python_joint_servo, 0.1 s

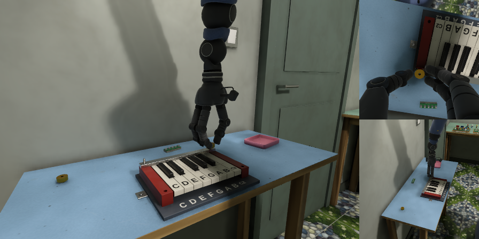R joints 139 30 122 125 21 9 107, 331 -729 871, -1 0 -100, 96 28 -1, 27, tips 0 -26 176, 15 24 178, -15 24 177. Torso joints 666. Base. Camera 608 -241 1047, -33 -92 -20, -94 34 -1
arm.servo_j([2.431, 0.518, 2.128, 2.174, 0.361, 0.163, 1.865])
arm.gripper.move(0.027)
arm.move_thumb(0.000, -0.026, 0.176)
arm.move_index(0.015, 0.024, 0.178)
arm.move_middle(-0.015, 0.024, 0.177)
torso.move(0.666)
base.move(0.000, 0.000, 0.000)

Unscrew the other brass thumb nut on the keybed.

arm.servo_j([2.473, 0.540, 2.147, 2.176, 0.300, 0.165, 2.281])
arm.move_thumb(0.000, -0.025, 0.176)
arm.move_index(0.015, 0.023, 0.178)
torso.move(0.665)
